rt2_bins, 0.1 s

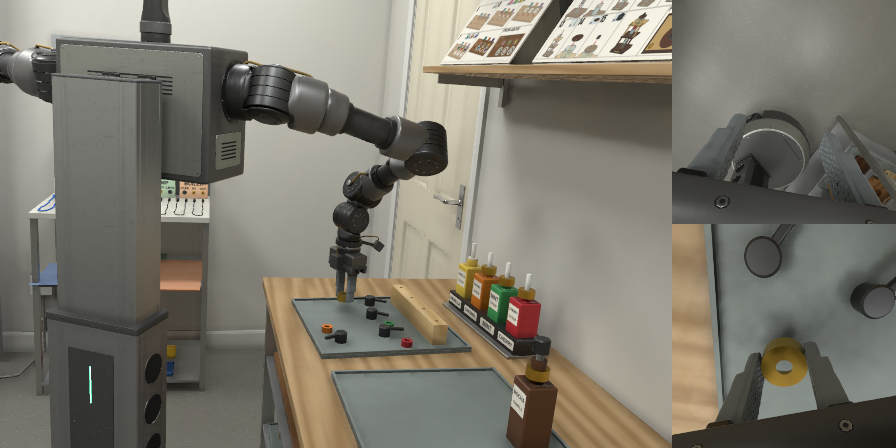R 370 -370 46, 0 0 -100, -65 -76 0, 37. L 427 484 234, 0 0 -100, 70 -72 0, 68. Base. Camera -1164 -762 598, 94 26 -22, 29 -96 7

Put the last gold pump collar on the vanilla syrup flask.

0 137 112 138 128 128 150 255 128 128 128 128 128 128 98 128 128 128
